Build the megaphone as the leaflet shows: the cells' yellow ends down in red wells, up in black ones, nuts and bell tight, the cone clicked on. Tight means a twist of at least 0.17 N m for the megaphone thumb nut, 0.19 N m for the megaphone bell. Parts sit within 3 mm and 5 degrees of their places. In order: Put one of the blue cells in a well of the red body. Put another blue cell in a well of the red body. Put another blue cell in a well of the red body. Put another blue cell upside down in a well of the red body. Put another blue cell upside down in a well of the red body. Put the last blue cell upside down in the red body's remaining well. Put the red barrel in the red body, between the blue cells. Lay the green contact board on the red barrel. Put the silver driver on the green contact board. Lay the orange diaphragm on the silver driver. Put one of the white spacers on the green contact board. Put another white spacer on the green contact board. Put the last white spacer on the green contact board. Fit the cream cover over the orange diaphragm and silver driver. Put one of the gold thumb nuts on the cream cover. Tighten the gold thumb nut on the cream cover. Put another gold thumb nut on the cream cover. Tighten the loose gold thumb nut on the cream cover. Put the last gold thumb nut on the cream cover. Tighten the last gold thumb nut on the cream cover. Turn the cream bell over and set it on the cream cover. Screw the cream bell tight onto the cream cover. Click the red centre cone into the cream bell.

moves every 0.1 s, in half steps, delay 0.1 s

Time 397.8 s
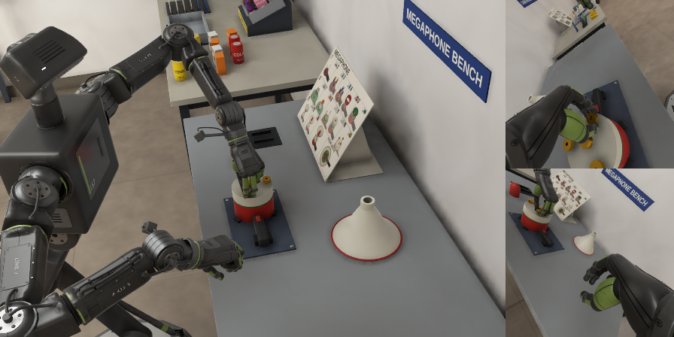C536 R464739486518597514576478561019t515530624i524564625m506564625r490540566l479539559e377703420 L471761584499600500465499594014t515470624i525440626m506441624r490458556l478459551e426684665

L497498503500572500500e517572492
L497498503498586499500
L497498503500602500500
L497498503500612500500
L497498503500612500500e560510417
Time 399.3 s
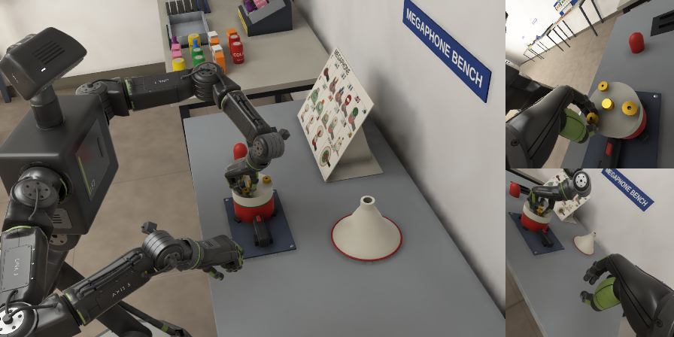C536 R464739486517597514576478561019t515530624i524564625m506564625r490540566l479539559e377703420 L471760585499600500578501437014t514471624i525442626m507441625r490457556l478458551e450691624

L499498502500502500500t504476491i495516493m499510495
Lt504474491i495517493m499511495
Lt504476491i496516493
L499496502498496499500t502488497i499508497m500505498
L499496502498488499500t501500500i501500500m500499500e500494500
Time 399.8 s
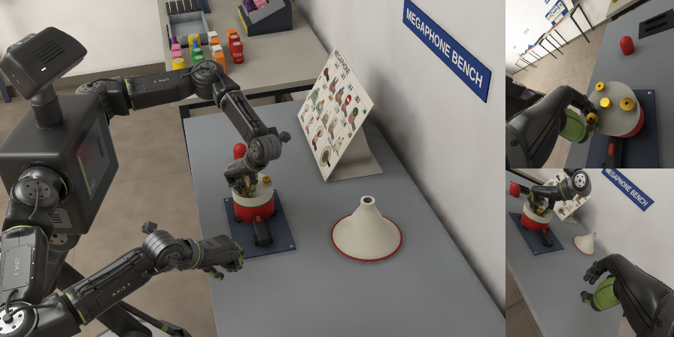C536 R464739486517597514576478561019t515530624i524564625m506564625r490540566l479539559e377703420 L471760585499600501576501434015t514471624i524441626m506441625r490457556l478458551e450691624

L499494502501472498500t500502500i500498500m500498500
L499492502501452498500t500504500i500496500m500496500
L497492503500428500500t501507500i500489499m500492499r500501502l500501502
L498496501500406500500i499490499m500491499r500501504l500501503e489510541
L498498501500396500500t501501500i499494500m500494500r500503505l501502506
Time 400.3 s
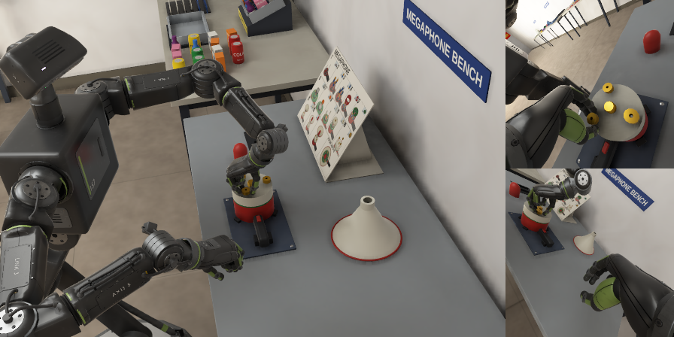C536 R464739486517597514576478561019t515530624i524564625m506564625r490540566l479539559e377703420 L471759585499600501596501473029t514477624i525433626m506433625r490458557l478459552e449692630

L498498501500392500500t501498500i499500500m500499500r500501506l500501504e477506568
L495500503498392501500l500500502
L496498501498392499500m500501500r500500504l500500502e461500583
L498496501500394500500t500499500
Re504502501 L498498501500392500500e447488579
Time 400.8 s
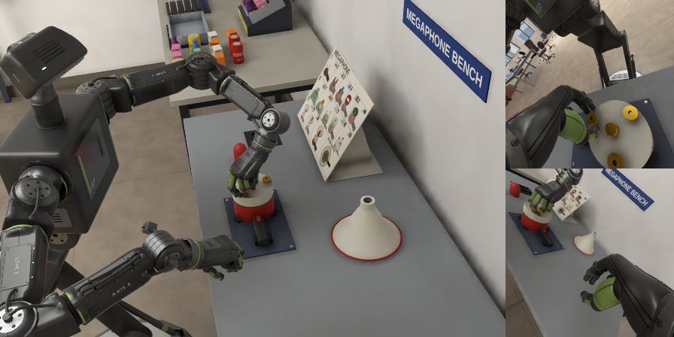C536 R464738486518597514576478561019t515530624i524564625m506564625r490540566l479539559e377702420 L471759584499600501574500567031t515476624i524430625m506431625r490460565l478460557e440692650

L500500500498392499500r500500501l500500501
L498498499499392498500e445478564
L498496501499404498500l501500501
L496496499498424499500e470464527
L498500499500436500500e486452506
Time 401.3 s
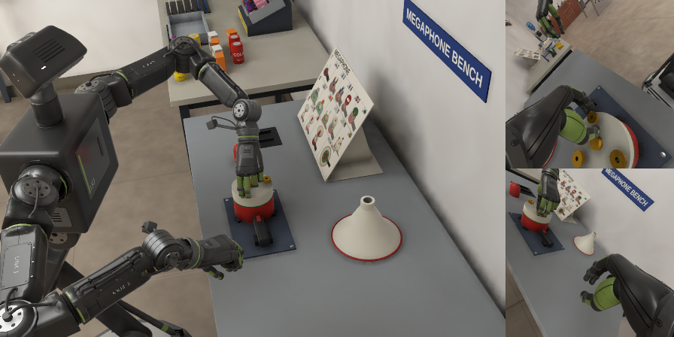C536 R464739486518597514576478561019t515530624i524564625m506564625r490540566l479539559e377703420 L471759585499600501488499599030t515476624i524430625m506431625r490460566l479460559e427686664

L498498499500440500500
L496496499500446500500e495462496
L496498499500450500500l500501501e495494505
L496500501500450500500e492524512
L498498501500444500500
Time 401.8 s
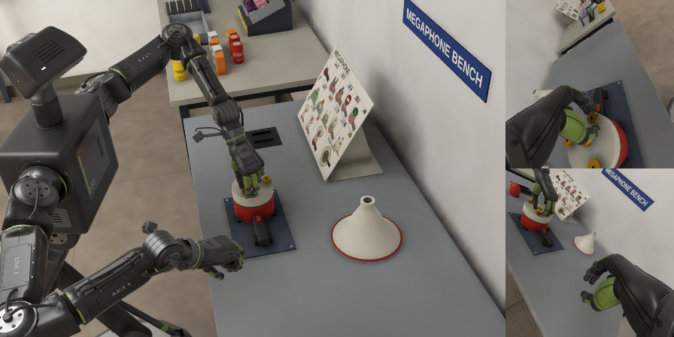C536 R464739486518597514576478561019t515530624i524564625m506564625r490540566l479539559e377703420 L471760584499600501441499580030t515476624i524430625m506431625r490460566l479461559e425681665

L499498502500436500500
L502496501501430498500
L502498501501420498500
L500498500500406500500e548512453
L499498502500398500500
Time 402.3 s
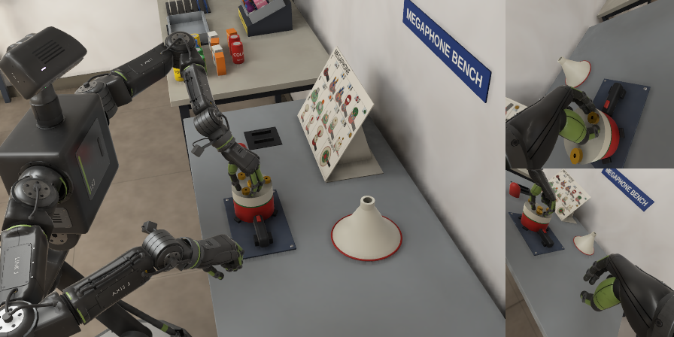C536 R464739486518597514576478561019t515530624i524564625m506564625r490540566l479539559e377703420 L471760585499600500404499526030t515476624i524430625m506431625r490460566l479461560e431687661

L499498502502394501500e565508414
L498500501502402501500
L496498501502414501500
L496498501502434501500
L497500503503456503500
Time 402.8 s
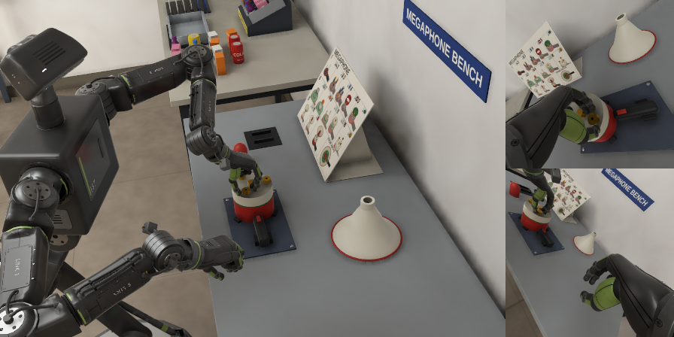C536 R464739486518597514576478561019t515530624i524564625m506564625r490540566l479539559e377703420 L471759585500600500418500443030t515476624i524430625m506431625r490460566l479461560e444690643

L497498503501476502500
Le505494491
L498500501500498500500
hold
Lt500498500i500503500m500502500
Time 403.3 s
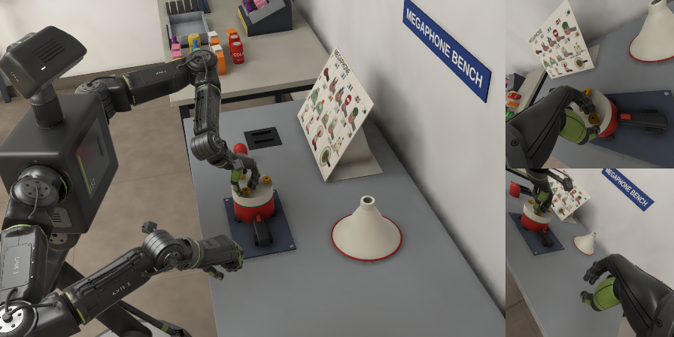C536 R464739486517597514576478561019t515530624i524564625m506564625r490540566l479539559e377703420 L471759585499600500428500430030t515476624i524430625m506431625r490460566l479461560e445690640

L499502502t500496500i500505500m500504500
L500506500t500496500i500505500
L498506499t500496500i500505500m500504500
Lt500501500i500505500m500504501
Li500505500
